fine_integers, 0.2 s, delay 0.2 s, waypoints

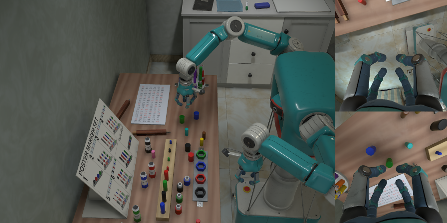R 547 -71 149, 1 1 -100, 96 29 1, 32, tips 0 -23 123, 23 0 123, 0 22 123, -22 0 123. L 300 420 238, 0 1 -100, 52 -85 -1, 31, tips 0 22 123, 22 0 123, 0 -22 123, -22 0 123. Base. Camera 481 1178 1259, 9 -73 -68, -100 -9 -4
54739,-7081,14872,18658,25262,185,3153,0,-2270,12345,2258,0,12326,0,2222,12281,-2210,0,12287,29950,42028,23790,-30188,-8444,32,3109,0,2230,12273,2224,0,12292,0,-2219,12273,-2224,0,12327,0,0,0

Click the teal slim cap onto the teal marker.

54062,389,11372,18722,25405,394,3093,0,-2268,12349,2326,0,12329,0,2201,12281,-2238,0,12294,29899,41991,23753,-30306,-8254,20,3064,0,2272,12294,2280,0,12319,0,-2176,12235,-2188,0,12276,5,5,-5
